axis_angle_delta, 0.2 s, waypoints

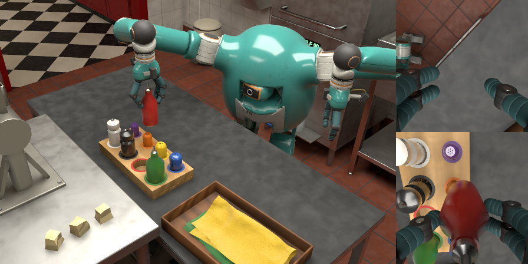R 494 -302 200, 0 0 -100, -87 50 0, 44, tips 0 -30 145, 12 31 146, -12 31 146. L 437 268 185, 1 0 -100, 98 17 1, 49, tips 0 34 145, 12 -33 146, -12 -33 146. Base. Camera 1552 228 902, -78 -26 -57, -33 95 0

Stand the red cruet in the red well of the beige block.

right position: 1.6 2.3 0.0; rotation: 0.29 -0.96 0.05 0.1; gripper: 2.9; thumb: 0.0 2.1 -0.6; index: 0.0 -1.7 -0.4; middle: 0.0 -1.7 -0.4
left position: 0.0 0.0 0.0; gripper: 4.9; thumb: 0.0 -0.1 0.0; index: 0.0 0.1 0.0; middle: 0.0 0.0 0.0
base: 0.0 0.0 0.0
